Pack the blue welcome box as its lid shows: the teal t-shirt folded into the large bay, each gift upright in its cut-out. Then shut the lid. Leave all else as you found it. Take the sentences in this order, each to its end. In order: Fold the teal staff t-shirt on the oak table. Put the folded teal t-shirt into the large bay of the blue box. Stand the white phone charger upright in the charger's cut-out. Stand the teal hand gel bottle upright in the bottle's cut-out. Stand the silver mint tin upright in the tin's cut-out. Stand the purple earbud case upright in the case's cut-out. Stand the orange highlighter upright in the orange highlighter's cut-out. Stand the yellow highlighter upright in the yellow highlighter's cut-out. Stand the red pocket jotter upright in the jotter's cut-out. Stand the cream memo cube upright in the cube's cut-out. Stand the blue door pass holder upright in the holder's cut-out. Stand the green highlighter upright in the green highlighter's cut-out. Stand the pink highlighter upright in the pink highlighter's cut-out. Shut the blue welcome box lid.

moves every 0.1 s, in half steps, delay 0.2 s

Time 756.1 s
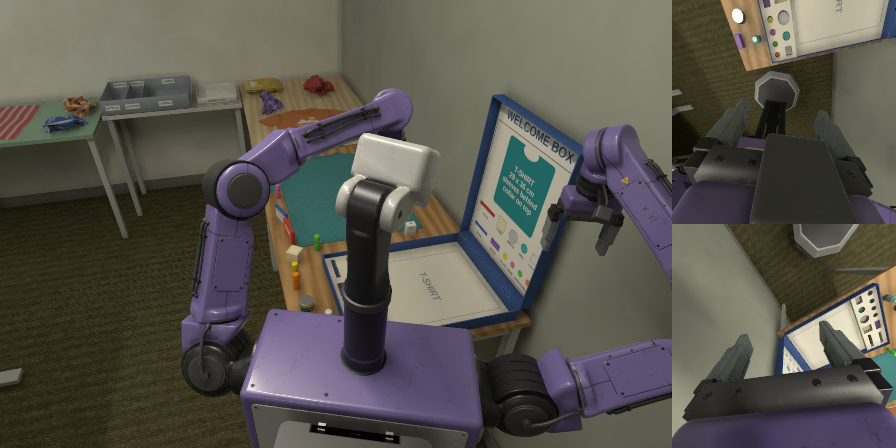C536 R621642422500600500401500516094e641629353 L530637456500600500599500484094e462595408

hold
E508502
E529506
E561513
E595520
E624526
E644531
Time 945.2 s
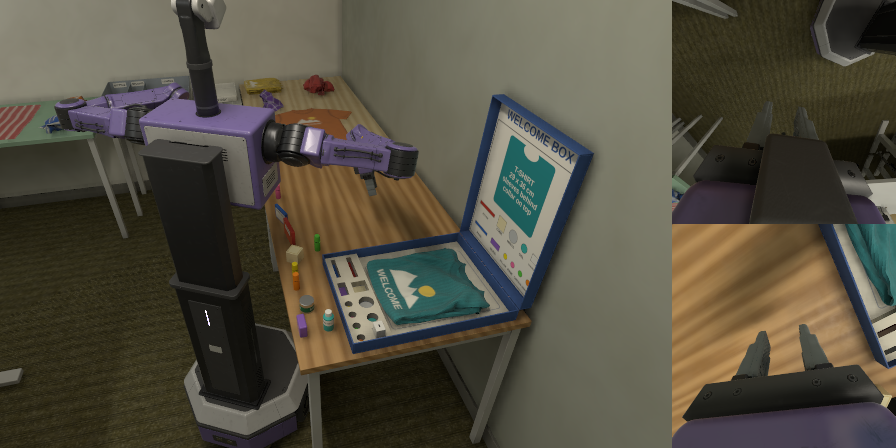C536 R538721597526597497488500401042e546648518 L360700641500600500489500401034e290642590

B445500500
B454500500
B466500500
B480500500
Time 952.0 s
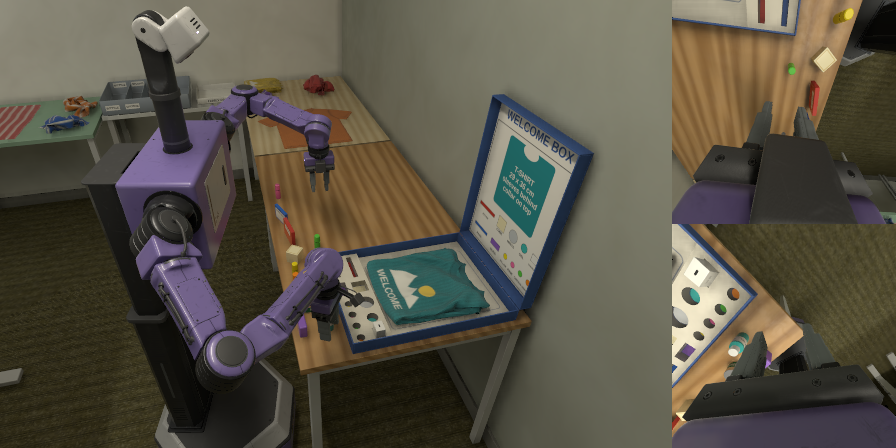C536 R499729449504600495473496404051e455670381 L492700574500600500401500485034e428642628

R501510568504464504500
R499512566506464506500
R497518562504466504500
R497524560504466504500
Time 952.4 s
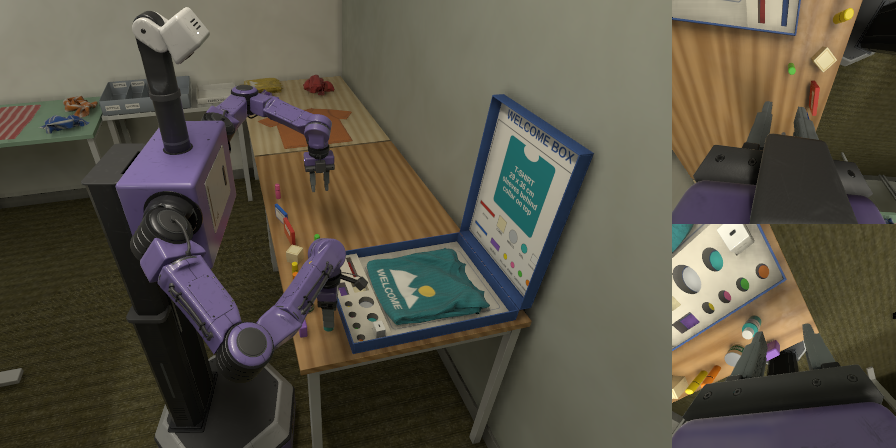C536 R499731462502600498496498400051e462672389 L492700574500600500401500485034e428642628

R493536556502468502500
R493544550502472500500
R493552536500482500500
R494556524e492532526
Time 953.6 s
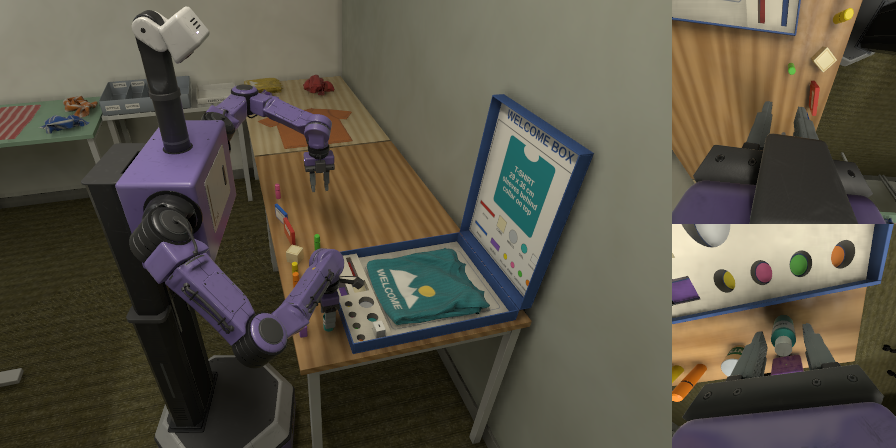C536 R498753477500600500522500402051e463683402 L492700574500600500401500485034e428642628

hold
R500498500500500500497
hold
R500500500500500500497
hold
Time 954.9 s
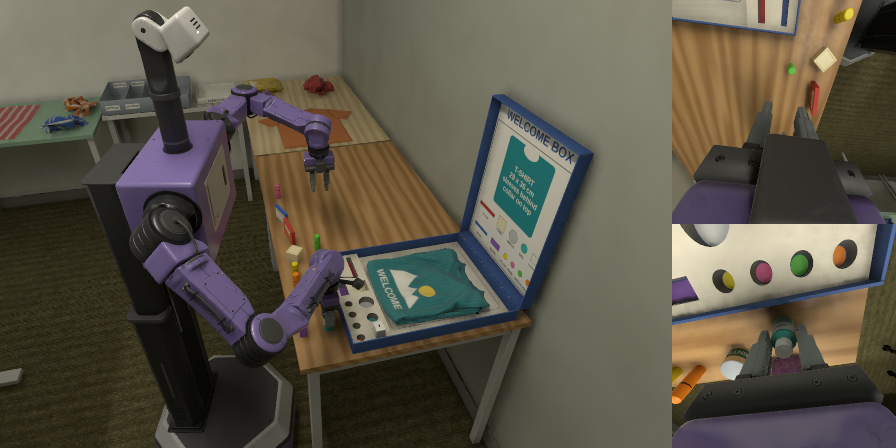C536 R498753477500600500522500403037e463683402 L492700574500600500401500485034e428642628

R500500500500500500497
hold
R500500498500500500497
hold
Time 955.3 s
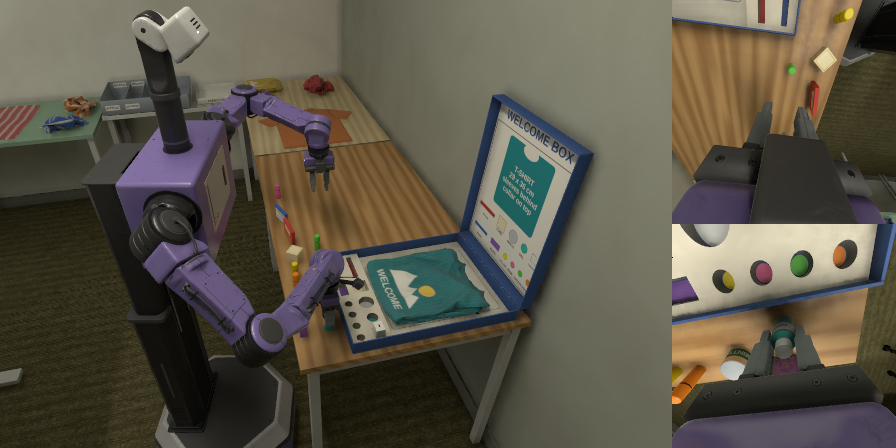C536 R498753477500600500522500403031e463683402 L492700574500600500401500485034e428642628

R500500500500500500497
hold
R498500500500500500497
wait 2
R500500500
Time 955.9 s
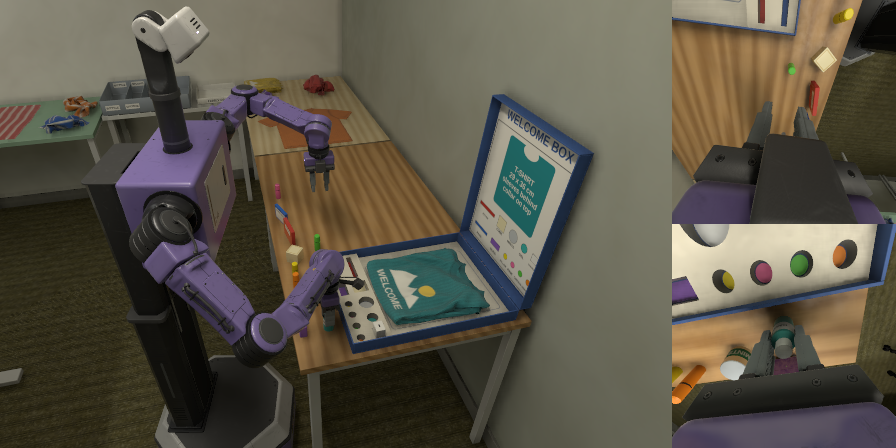C536 R498753477500600500522500403031e463683402 L492700574500600500401500485034e428642628

R500492500
R500480500
R500466500
R500454500
R500444500
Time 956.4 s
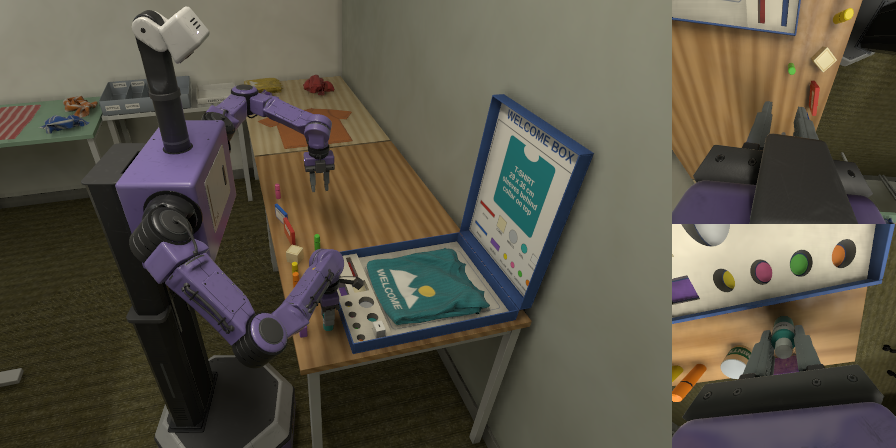C536 R498752477500600500522500403031e464682402 L492700574500600500401500485034e428642628

R502434500
R510436500
R526446504
R548464505e520486516
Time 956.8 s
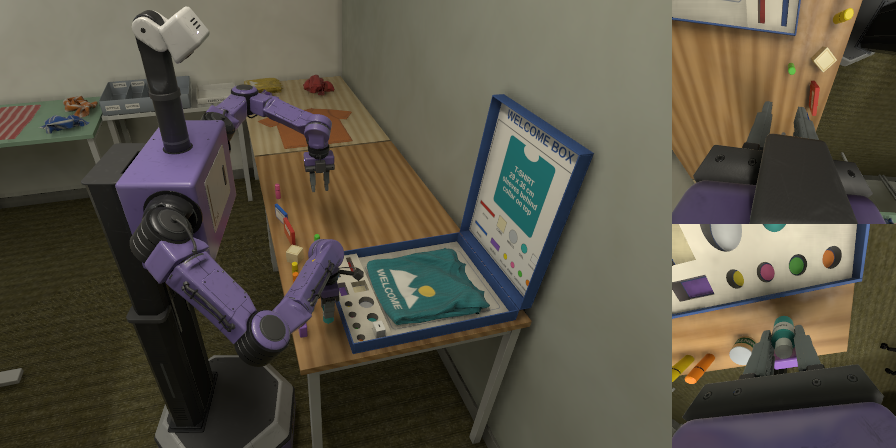C536 R498741477500600500522500403031e467677399 L492700574500600500401500485034e428642628

R568482509
R582494511
R588498511
R588500511
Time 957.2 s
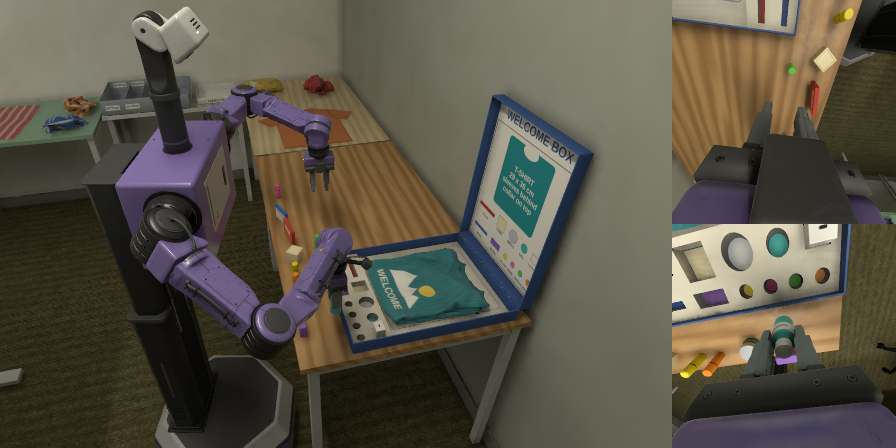C536 R507735478500600500522500403031e471674404 L492700574500600500401500485034e428642628

R584500511
R578504509
R568510507
R550522505
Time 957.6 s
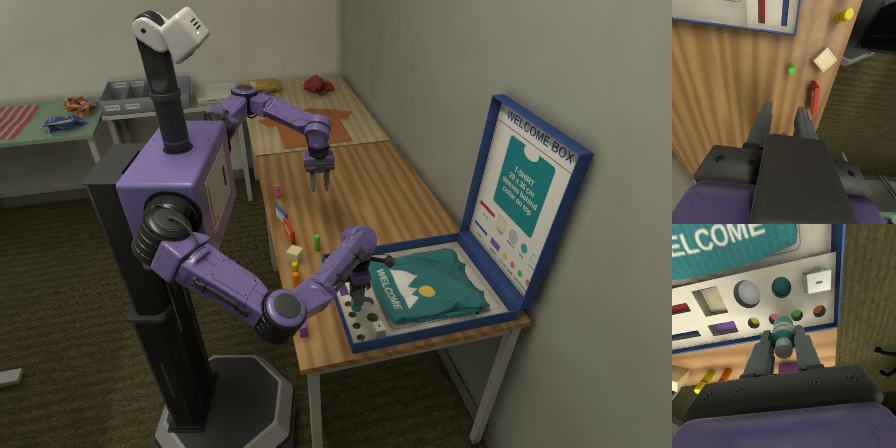C536 R522735480499600500522500403031e476672412 L492700574500600500401500485034e428642628

R530534504
R514542502
R504542500
R500532500
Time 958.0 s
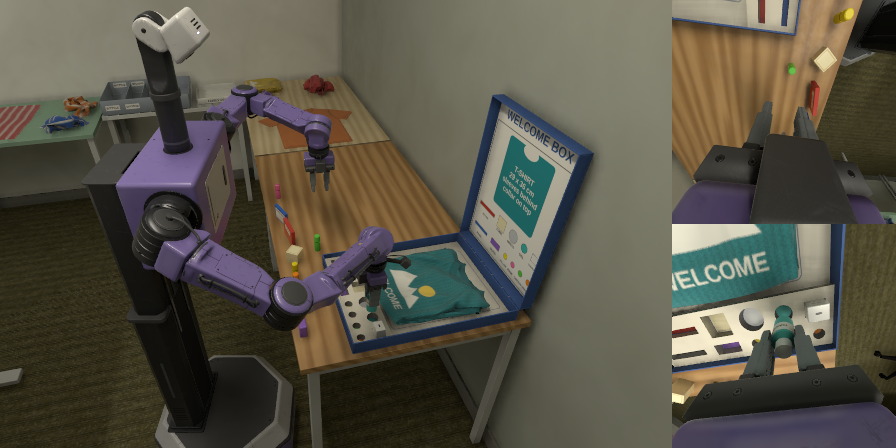C536 R531739481500600500522500403031e477673418 L492700574500600500401500485034e428642628

hold
R500506500
hold
hold
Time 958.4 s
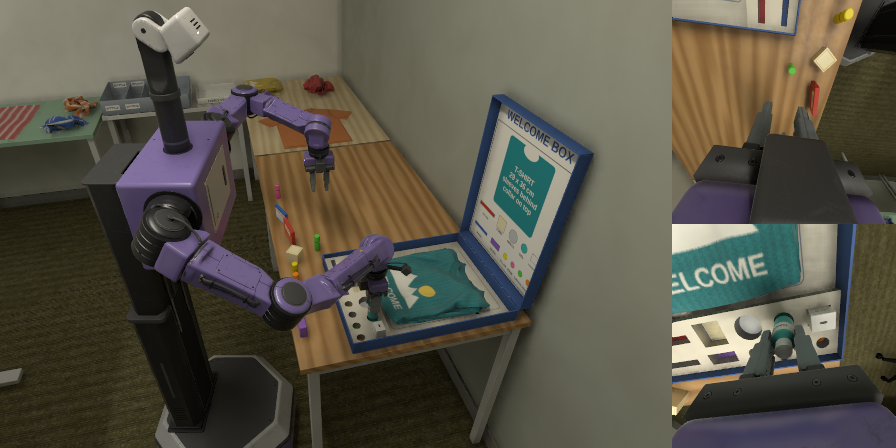C536 R531744481500600500522500403031e476674419 L492700574500600500401500485034e428642628

hold
R500504500
R500508500
R500512500
R500516500
R500518500e492514506
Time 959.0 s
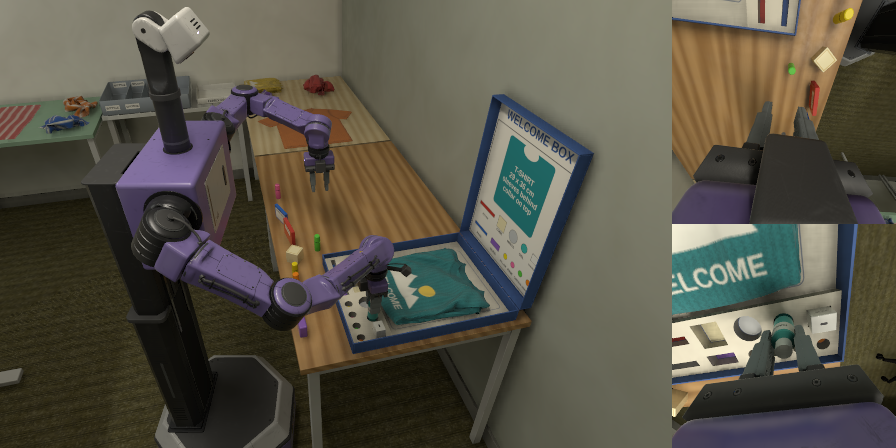C536 R531746481500600500522500403031e476675419 L492700574500600500401500485034e428642628

R500520500
R500520500
R500520500
R500516500
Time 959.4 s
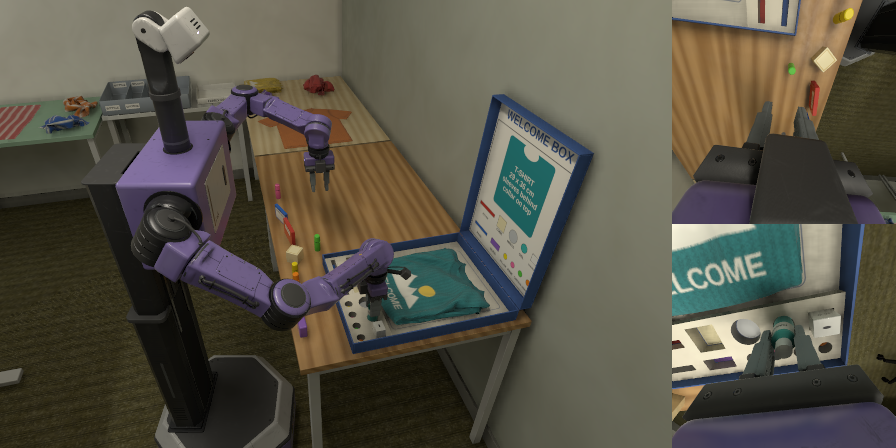C536 R531749481500600500522500403031e475677421 L492700574500600500401500485034e428642628

R498512500
R498508500
hold
hold
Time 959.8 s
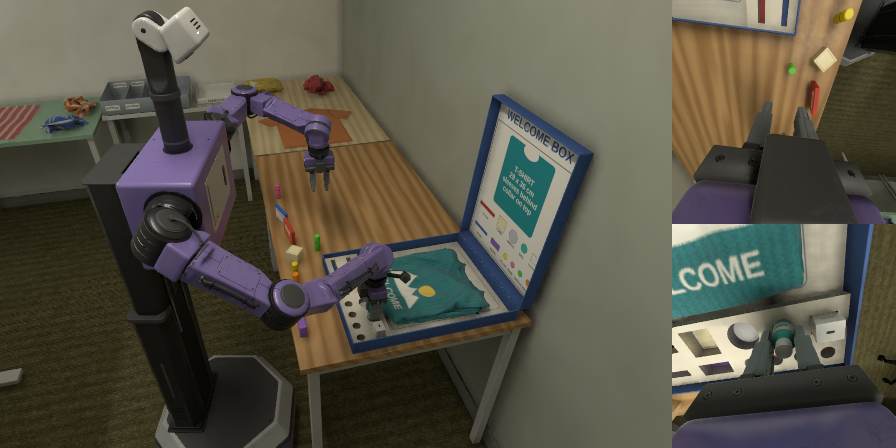C536 R531752481500600500522500403031e475678422 L492700574500600500401500485034e428642628

hold
R500498500500500500510
hold
hold
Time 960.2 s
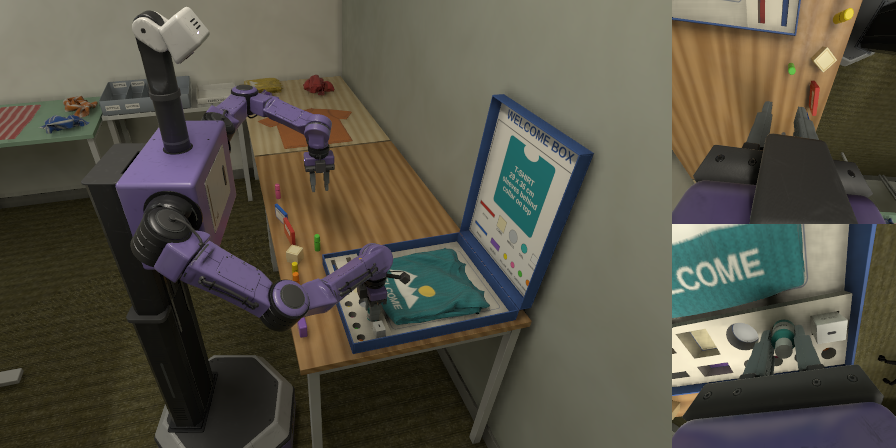C536 R531752481500600500522500403032e475678422 L492700574500600500401500485034e428642628

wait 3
R500488500
R500474500
R500458500
R498452500
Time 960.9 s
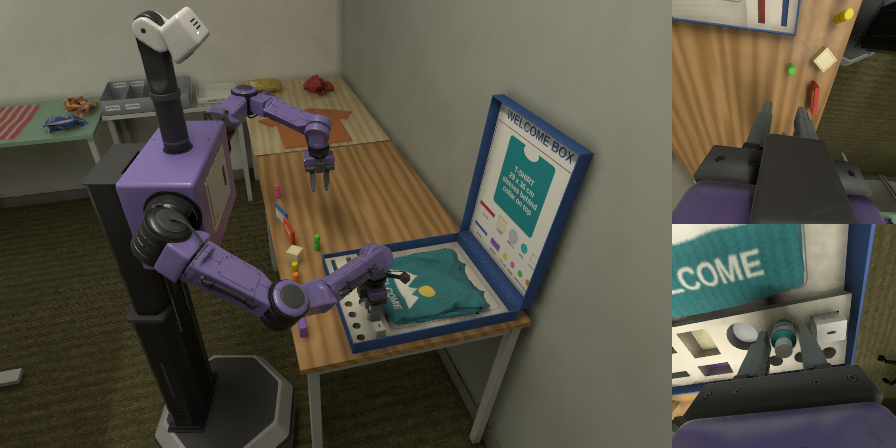C536 R531752481500600500522500403041e475678421 L492700574500600500401500485034e428642628

R492448500
R482452504500500500504
R466460511
R446474517500500502504
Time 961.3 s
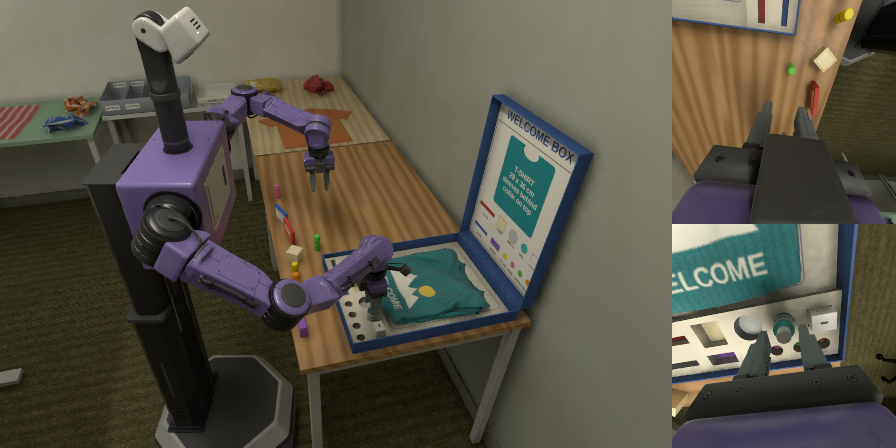C536 R530742481500600500522500403041e476674417 L492700574500600500401500485034e428642628

R430484521
R418492523500500500503
R412496525e484518482
R408496527500500500504e484520486
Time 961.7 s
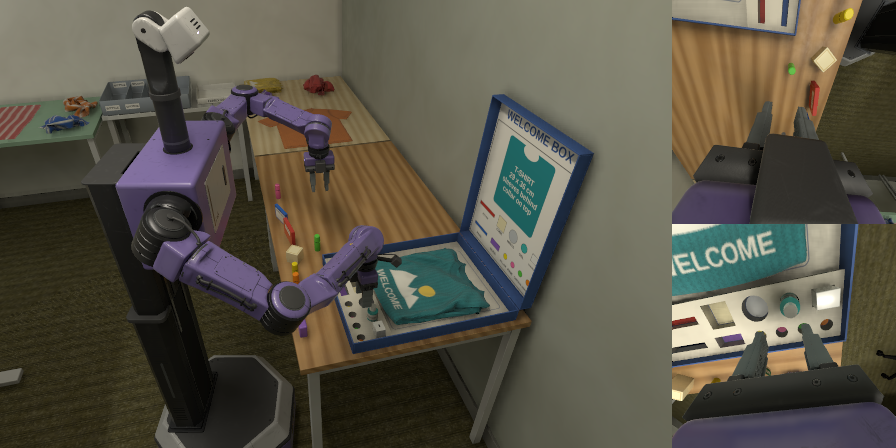C536 R521738484500600500522500403052e475674413 L492700574500600500401500485034e428642628

R408496527
R406496527500500502504
R406496527
R406496529500500502503
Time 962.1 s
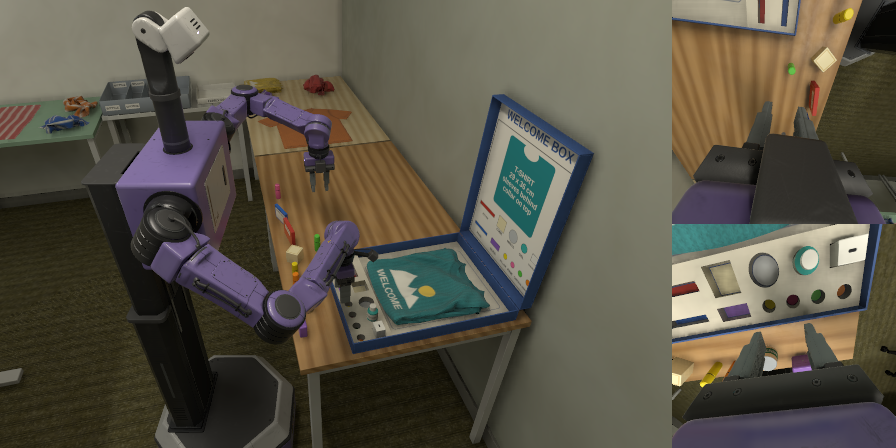C536 R504737489501600500522500403060e472677411 L492700574500600500401500485034e428642628

R410498527
R418504525
R438520519
R458538513e482528510
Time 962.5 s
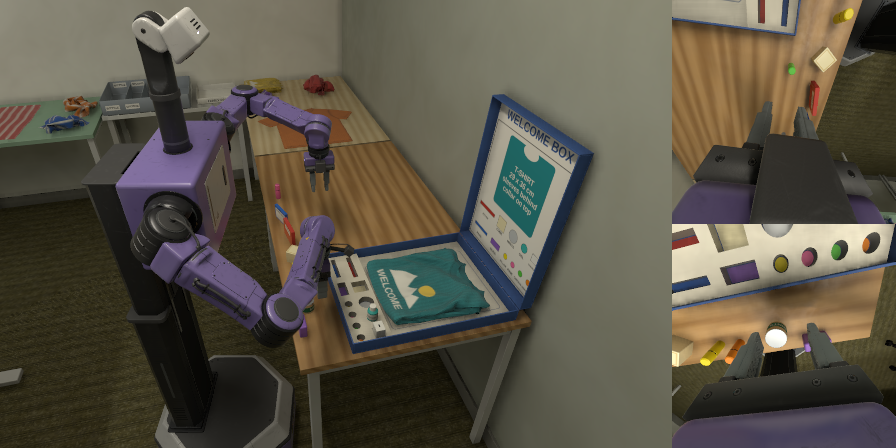C536 R488736494500600500522500403063e471679412 L492700574500600500401500485034e428642628

R478556506e478532508
R490562502e476532508
R498564500
R500558500
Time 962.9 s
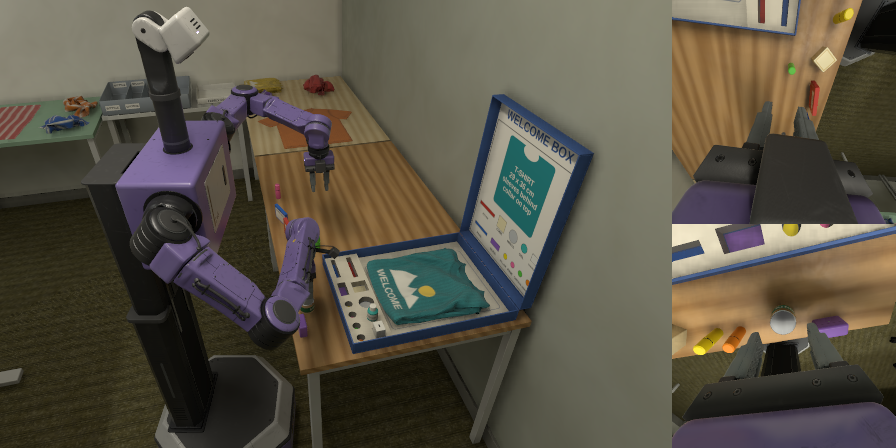C536 R481744496500600500522500403063e468684414 L492700574500600500401500485034e428642628

R500550500
R500540500
hold
R500510500
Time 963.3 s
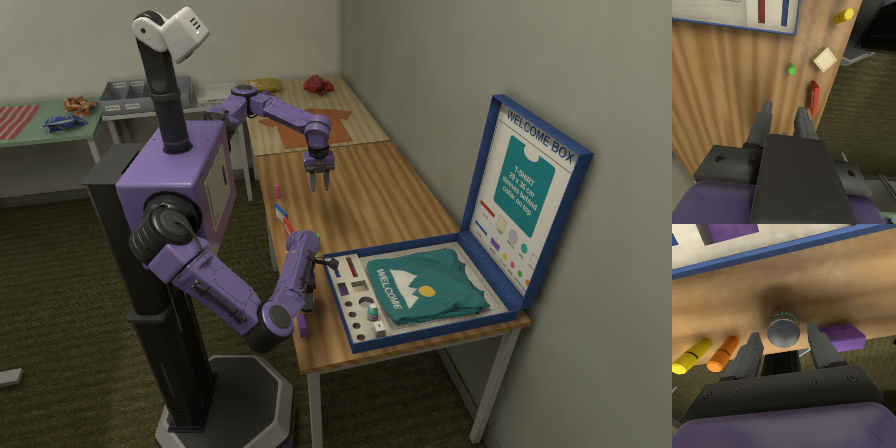C536 R481754496500600500522500403063e465688415 L492700574500600500401500485034e428642628

hold
hold
hold
R500500500500500500497
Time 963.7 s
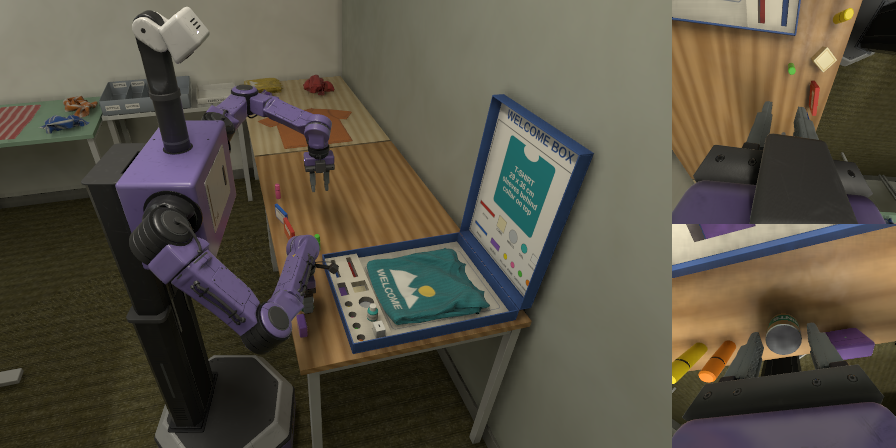C536 R481756496500600500522500403063e465688415 L492700574500600500401500485034e428642628

hold
hold
R498500500500500500497
hold
R500500500500500500497
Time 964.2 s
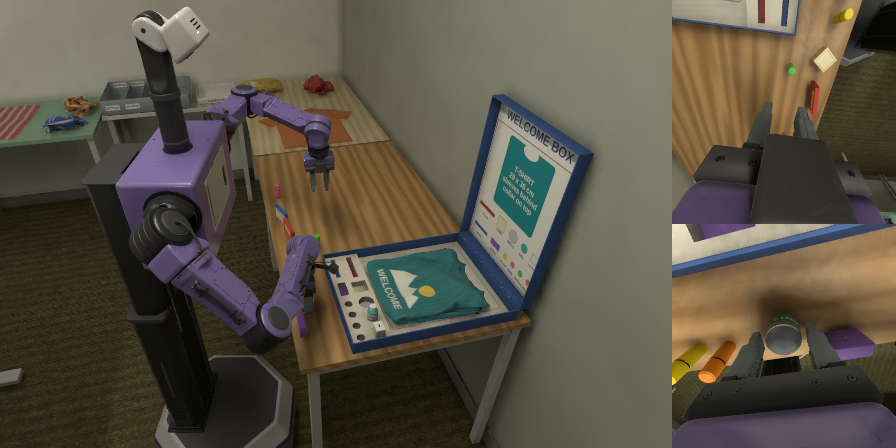C536 R481756496500600500522500403057e465688415 L492700574500600500401500485034e428642628

hold
R500500498500500500497
hold
R500498500500500500497
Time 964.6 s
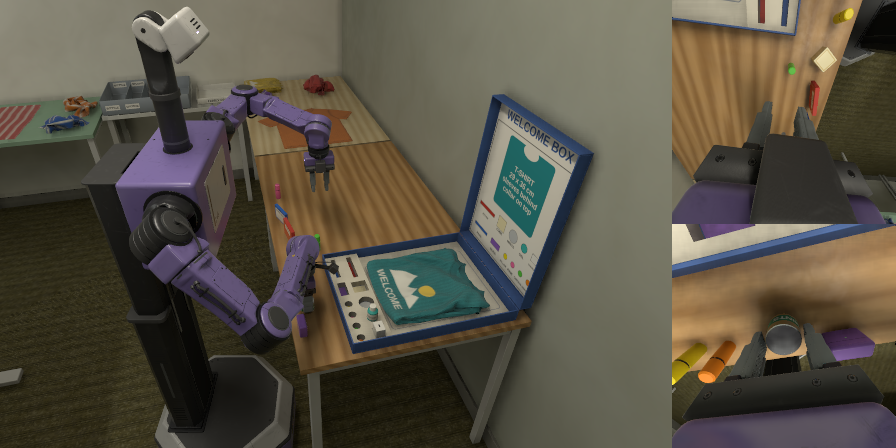C536 R481756496500600500522500403051e465688415 L492700574500600500401500485034e428642628

R500500500
R500500500500500500497
R500500500
R500500500500500500497
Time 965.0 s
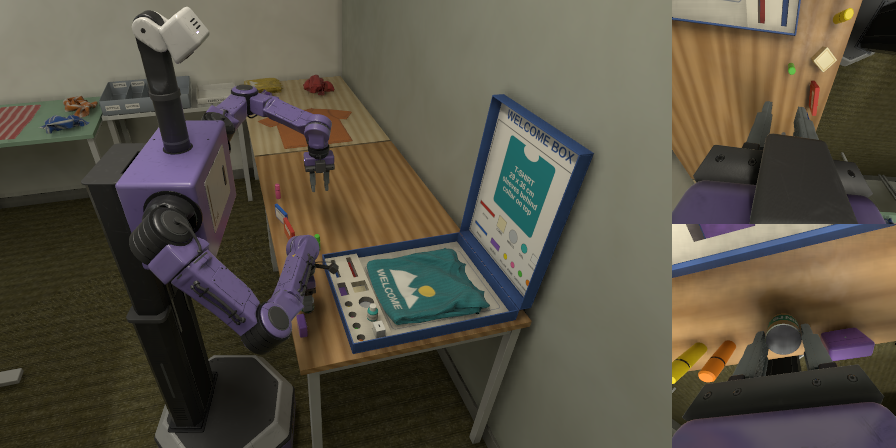C536 R481756496500600500522500403045e465688415 L492700574500600500401500485034e428642628

hold
R500500500500500500497
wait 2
R500488500
R500474500500500500497
R500460500
R500452500
R500446498
